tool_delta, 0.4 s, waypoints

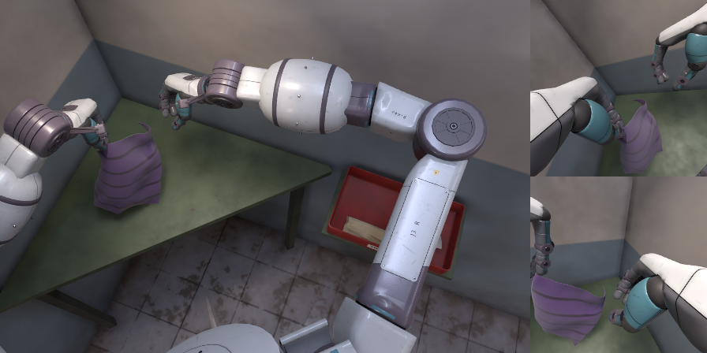R -236 966 623, -36 91 -21, -52 -1 86, 22, tips 21 37 153, 29 80 154, 6 79 154. L -385 924 528, 10 99 -7, 16 -9 -98, 0, tips 19 -54 153, 25 -67 155, 5 -60 154. Base. Camera 1286, 0 90 43, 100 0 0

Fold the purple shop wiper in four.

R495492502500500500509t500496500i500504500m500503500 L500500495498492508501t505474488i503522491m501509495 B500500500
